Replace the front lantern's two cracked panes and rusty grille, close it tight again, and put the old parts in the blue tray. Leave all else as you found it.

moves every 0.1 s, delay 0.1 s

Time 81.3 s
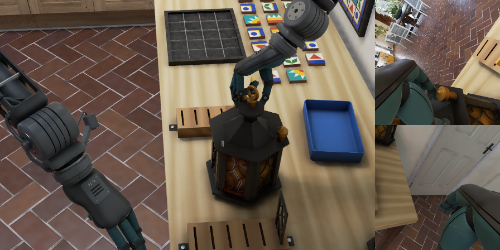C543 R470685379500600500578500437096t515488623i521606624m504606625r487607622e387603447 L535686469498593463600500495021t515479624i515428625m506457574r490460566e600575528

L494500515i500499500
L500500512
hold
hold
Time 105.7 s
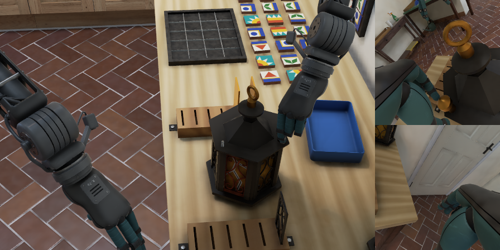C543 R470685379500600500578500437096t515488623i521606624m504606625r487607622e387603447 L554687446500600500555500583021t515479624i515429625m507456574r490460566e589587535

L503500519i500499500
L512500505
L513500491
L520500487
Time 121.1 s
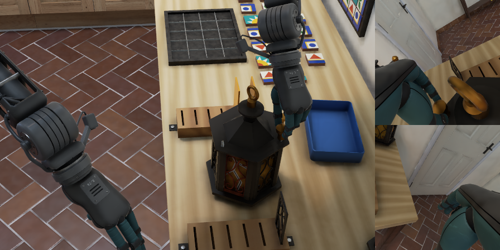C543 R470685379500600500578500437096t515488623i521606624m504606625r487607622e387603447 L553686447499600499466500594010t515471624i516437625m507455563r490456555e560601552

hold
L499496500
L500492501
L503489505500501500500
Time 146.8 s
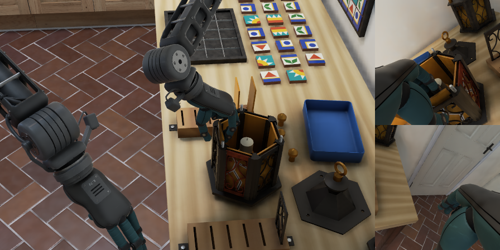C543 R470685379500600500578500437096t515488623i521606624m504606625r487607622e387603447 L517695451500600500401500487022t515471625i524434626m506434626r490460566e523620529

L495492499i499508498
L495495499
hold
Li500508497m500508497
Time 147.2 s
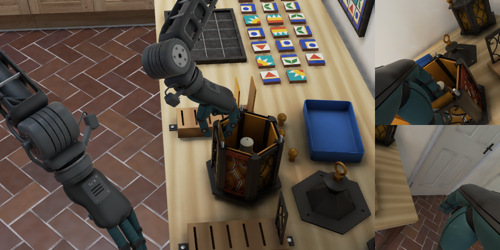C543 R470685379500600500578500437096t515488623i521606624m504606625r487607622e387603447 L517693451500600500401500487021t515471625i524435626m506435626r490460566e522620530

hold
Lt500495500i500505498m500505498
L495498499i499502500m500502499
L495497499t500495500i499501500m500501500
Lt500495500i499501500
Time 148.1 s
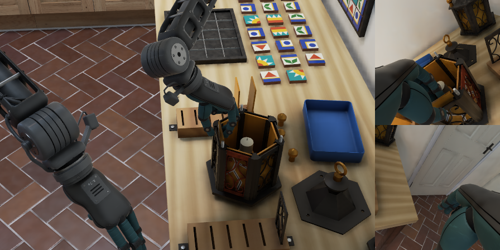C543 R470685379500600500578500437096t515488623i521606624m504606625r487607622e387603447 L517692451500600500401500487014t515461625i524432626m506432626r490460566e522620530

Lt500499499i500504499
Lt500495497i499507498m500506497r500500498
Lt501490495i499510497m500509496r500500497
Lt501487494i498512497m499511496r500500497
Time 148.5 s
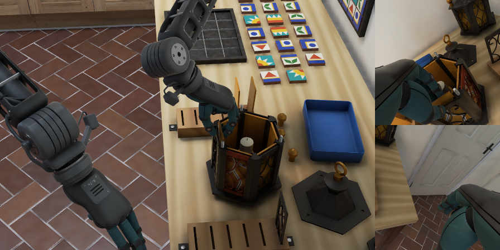C543 R470685379500600500578500437096t515488623i521606624m504606625r487607622e387603447 L517692451500600500401500487006t516454622i524434626m506433625r490460565e522620530

Lt501490496r500500497
Lt500495498r500500497
Lm500508497r500500497
Lr500500497
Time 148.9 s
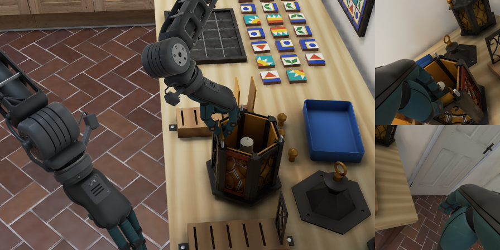C543 R470685379500600500578500437096t515488623i521606624m504606625r487607622e387603447 L517692451500600500401500487000t516450620i523435626m506435625r490460561e522620530

Lt501495498r500499497
hold
L500499500r500499498
L504499500r500499498e497498504
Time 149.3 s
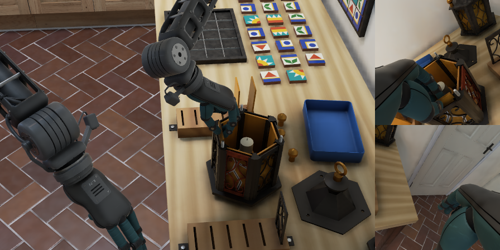C543 R470685379500600500578500437096t515488623i521606624m504606625r487607622e387603447 L517692451500600500401500487000t516450620i523435626m506435625r490459558e522620530

L504498500e493498505
L502497501t501492497r500499499e492498504
L501494500t501491496i500506498m500505498
L500490500
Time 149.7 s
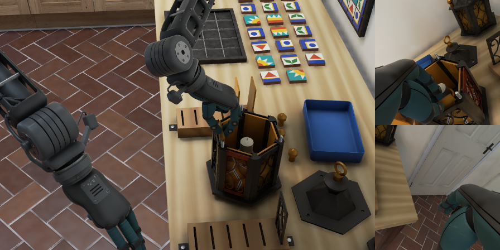C543 R470685379500600500578500437096t515488623i521606624m504606625r487607622e387603447 L518691451500600500401500488000t516452622i523438625m506437625r490458556e520619532

L500484500
L500478500
L500473501
L500470501e487495509
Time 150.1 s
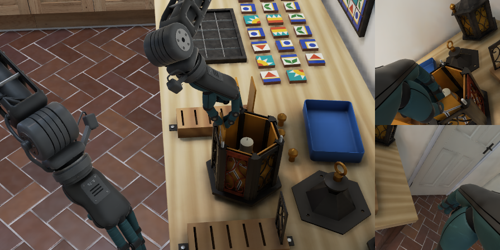C543 R470685379500600500578500437096t515488623i521606624m504606625r487607622e387603447 L518684451500600500401500487000t516452621i524437625m506437625r490457556e520618533

L501469500e485494508
L500469500e491496505
L501470500e497498502
L500472500e499500501
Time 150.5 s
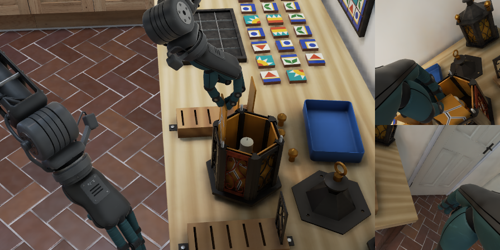C543 R470685379500600500578500437096t515488623i521606624m504606625r487607622e387603447 L519670451500600500401500487000t516452621i524437625m506437625r490457556e516616536

L503474500499500500500e500499502
L508476499498500500500t501490495e495497505
L518478499496501499500e495495509
L527481497495501499500e512498509
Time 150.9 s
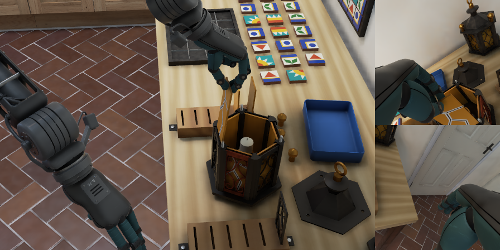C543 R470685379500600500578500437096t515488623i521606624m504606625r487607622e387603447 L521659451500600497401499488000t516451621i524437625m506437625r490457556e515615538

L538487496494502499500e528500508
L546493495492502499500
L551499496492502499500
L553502497492502499500
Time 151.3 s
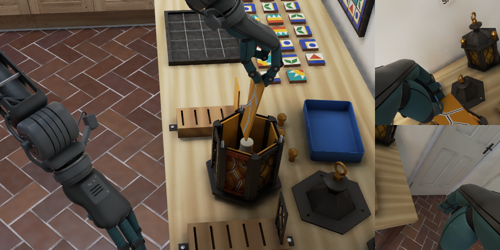C543 R470685379500600500578500437096t515488623i521606624m504606625r487607622e387603447 L538654449501599487400499490000t516451621i524437625m506437625r490457556e523614542

L554505500491502499500
L553507504491502499500
L552508511492503499500
L550509518492503499500
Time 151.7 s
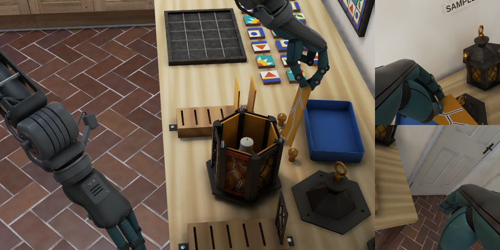C543 R470685379500600500578500437096t515488623i521606624m504606625r487607622e387603447 L562657449501597475400499494000t516451621i524437625m506437625r490457556e537610550

L546509527491502499500
L542509533491501499500
L537509539492502499500
L533510543492502499500
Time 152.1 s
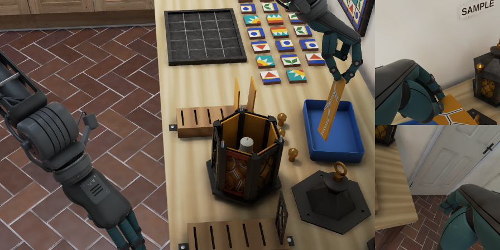C543 R470685379500600500578500437096t515488623i521606624m504606625r487607622e387603447 L581661461501593463400500497000t516451621i524437625m506437625r490457556e550594564

L529513545491502500500
L525516545491502500500e490467521
L522522543492503500500e476484515
L520529540492502499500
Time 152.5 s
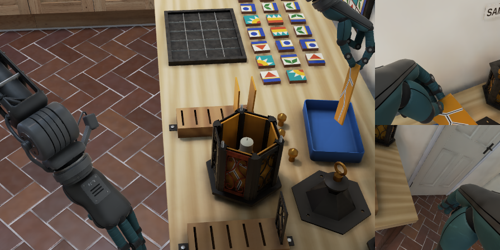C543 R470685379500600500578500437096t515488623i521606624m504606625r487607622e387603447 L593667480499587451400500501000t516451621i524437625m506437625r490457556e552575575

L517536533492502499500
L512541526492502500500
L508541517492502501500
L504538511494502501500
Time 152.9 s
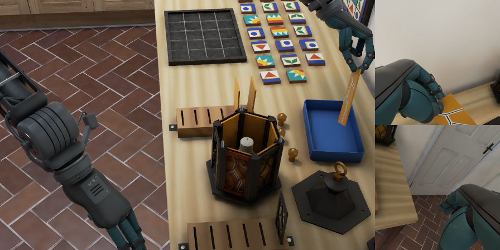C543 R470685379500600500578500437096t515488623i521606624m504606625r487607622e387603447 L600684494497580440400500505000t516451621i524437625m506437625r490457556e530587572

L501530505495501500500
L500522502497501500500
L499513501498501500500
L501505501e499505495
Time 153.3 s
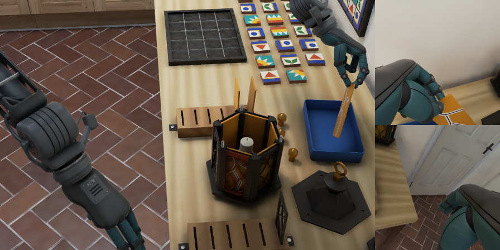C543 R469685379500600500578500437096t515488623i521606624m504606625r487607622e387603447 L600694495496577436400500507000t516451621i524437625m506437625r490457556e520599563

L500502500e502500501
Le502500501
hold
Lt501489495m500504499
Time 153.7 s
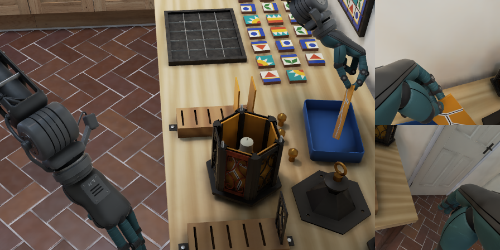C543 R470685379500600500578500437096t515488623i521606624m504606625r487607622e387603447 L600695495496576436400500507000t516451621i524437625m506437625r490457556e520600561

hold
hold
L500503500t501491496
L500507500500499500500t501492496
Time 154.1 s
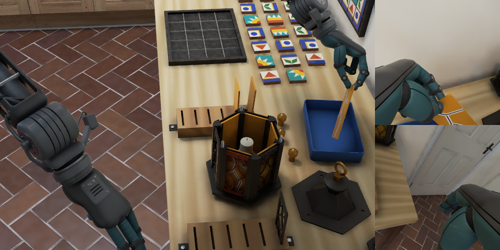C543 R470685379500600500578500437096t515488623i521606624m504606625r487607622e387603447 L600695495496577436400500507000t516451621i524437625m507436625r490457556e520600561

L500513501t501492497i499505499
L500518502t501493497m499504499
L501520503
L500520503
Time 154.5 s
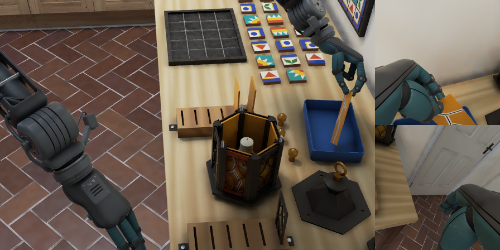C543 R470685379500600500578500437096t515488623i521606624m504606625r487607622e387603447 L601702496496576436400500506000t516451621i524437626m506437625r490457556e518606554

L500519504
L500519505
L500519506
L500519506
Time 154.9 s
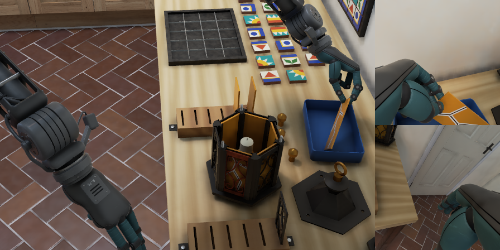C543 R470685379500600500578500437096t515488623i521606624m504606625r487607622e387603447 L601711498497576435400500506000t516451621i524437626m506437626r490457556e518612546

L500518507
L500518507
L500519507
L501519506
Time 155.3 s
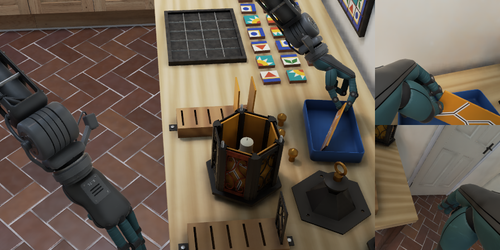C543 R470685379500600500578500437096t515488623i521606624m504606625r487607622e387603447 L601719501497576436400500506000t516450621i524437626m506438625r490457556e521616539

L501518506m500502499
L500517505500500501500t501496499m501500500
L500513504
L500508502
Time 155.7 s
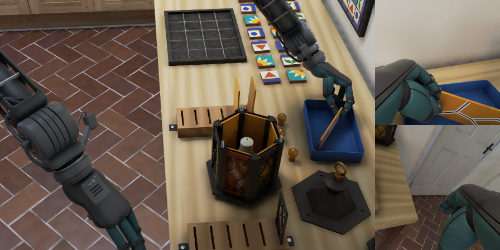C543 R470685379500600500578500437096t515488623i521606624m504606625r487607622e387603447 L601725503496576435400500506000t515450621i524437626m506438625r490457556e526618534

Lt501495498m500502500
L499502501t501494497i499506498m499505498
hold
Lt501494497
Lt501495498i499504499m500503498
